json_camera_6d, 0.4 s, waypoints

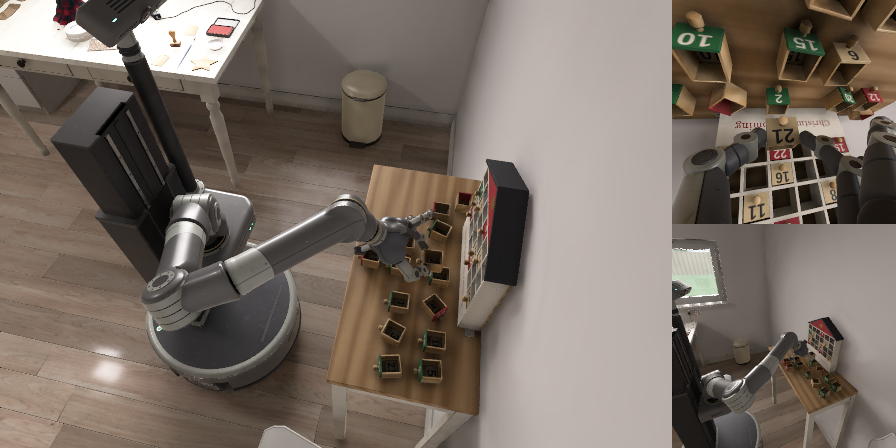R 218 82 1086, 71 34 62, 4 -89 45, 41, tips 0 -34 176, 30 114 166, 0 30 178, -30 111 168. Base. Camera 1050, -1 -58 -81
{"arm": {"position": [0.218, 0.082, 1.086], "rotation": [-0.704, 0.293, 0.647, 0.038, -0.894, 0.446], "gripper": 0.041, "thumb": [0.000, -0.034, 0.176], "index": [0.030, 0.114, 0.166], "middle": [0.000, 0.030, 0.178], "ring": [-0.030, 0.111, 0.168]}, "base": [0.000, 0.000, 0.000]}

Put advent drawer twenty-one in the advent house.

{"arm": {"position": [0.276, 0.036, 1.108], "rotation": [-0.700, 0.329, 0.634, -0.009, -0.891, 0.454], "gripper": 0.026, "thumb": [0.000, -0.030, 0.175], "index": [0.030, 0.115, 0.166], "middle": [0.000, 0.024, 0.177], "ring": [-0.030, 0.115, 0.165]}, "base": [0.000, 0.000, 0.000]}
